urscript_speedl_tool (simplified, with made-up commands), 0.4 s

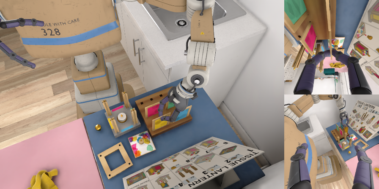R -350 443 462, 82 56 11, -4 23 -97, 126, tips 0 -74 146, 0 74 147. L 50 729 339, -45 87 -21, 40 -1 -91, 0, tips 0 7 145, 0 -9 146. Base. Camera 872, -3 85 52, 100 4 0

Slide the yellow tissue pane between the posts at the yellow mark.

right: speedl(in_tool([0.000, 0.000, 0.000, 0.00, 0.00, 0.00]), a=5)
right: rq_move(0)
right: set_thumb([0.000, 0.000, 0.000])
right: set_index([0.000, 0.000, 0.000])
left: speedl(in_tool([-0.104, 0.001, -0.179, 0.00, 0.00, 0.00]), a=5)
left: rq_move(255)
left: set_thumb([0.000, 0.000, 0.000])
left: set_index([0.000, 0.000, 0.000])
set_base([0.000, 0.000, 0.000])
